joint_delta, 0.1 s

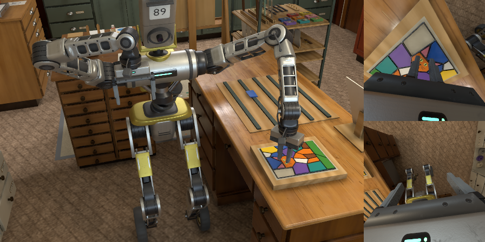R joints 136 39 -97 111 -48 98 -107, 318 -127 352, 0 0 -100, 0 -100 0, 110. L joints -46 134 10 96 -56 47 -38, 431 393 64, 0 0 -100, -80 -60 0, 23. Torso joints 346. Base. Camera 1397 -177 931, -83 16 -54, 22 98 -5

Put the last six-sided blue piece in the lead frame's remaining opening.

L592446414546469502515532 B500500500
